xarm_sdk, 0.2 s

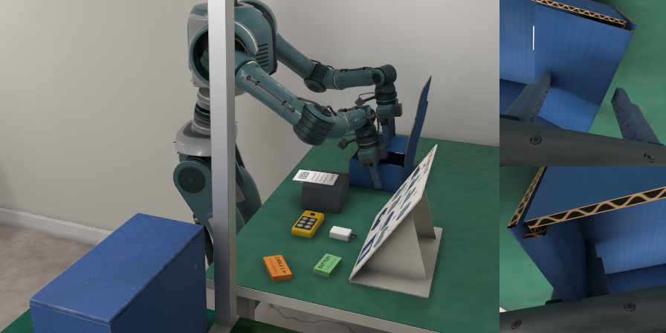R 487 -90 22, 30 -7 -95, 23 97 0, 9. L 522 122 87, 17 -4 -98, 23 97 0, 72. Base. Camera 382 -1747 753, -15 91 -39, 99 17 0
right.set_servo_cartesian([486.6, -90.2, 21.9, 179.9, 18.0, 166.5])
right.set_gripper_position(71)
left.set_servo_cartesian([522.5, 121.8, 87.4, 179.9, 10.3, 166.7])
left.set_gripper_position(554)
base.move(0.0, 0.0, 0.0)

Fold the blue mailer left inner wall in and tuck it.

right.set_servo_cartesian([486.3, -92.4, 12.5, 180.3, 20.3, 166.8])
right.set_gripper_position(53)
left.set_servo_cartesian([523.3, 120.6, 80.3, 180.0, 11.7, 166.7])
left.set_gripper_position(389)
base.move(-0.1, 0.0, 0.0)
